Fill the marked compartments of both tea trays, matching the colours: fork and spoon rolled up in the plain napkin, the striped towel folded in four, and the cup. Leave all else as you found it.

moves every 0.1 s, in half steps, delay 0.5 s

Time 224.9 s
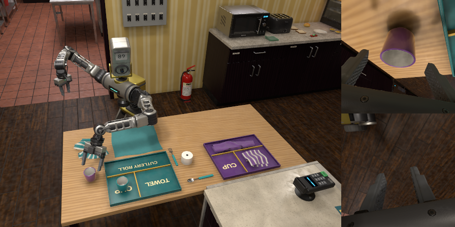C536 R326756648500600500447500415040e317711719 L401782497479585452592500460092e477734555

L494520490
L497514490
L497508495
hold
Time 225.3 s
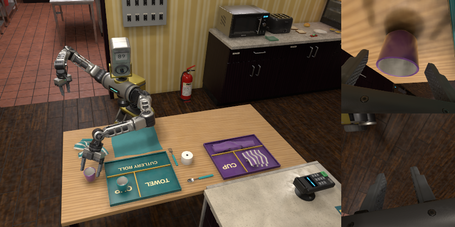C536 R326756648500600500447500415040e317711719 L399788493479585452592500460092e474737554

hold
hold
L500500500500500500496
hold
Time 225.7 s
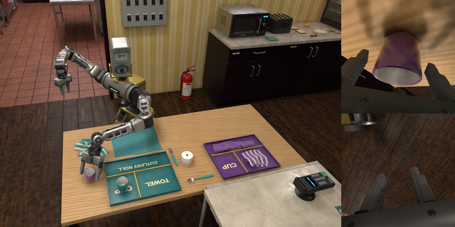C536 R326756648500600500447500415040e317711719 L398791491479585452592500460092e472738554

L500500500500500500496
hold
L500500500500500500496
hold
L500500500500500500496
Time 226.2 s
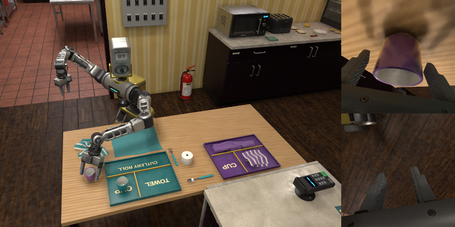C536 R326756648500600500447500415040e317711719 L398791491479585452592500460084e472738554

hold
L500500500500500500496
hold
L500500500500500500496
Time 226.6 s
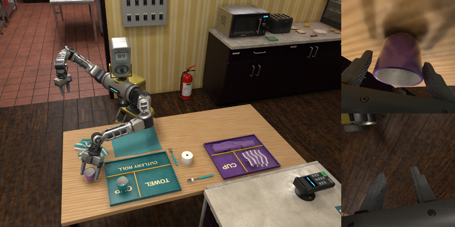C536 R326756648500600500447500415040e317711719 L398791491479585452592500460076e472738554

hold
L500500500500500500496
hold
L500500500500500500496
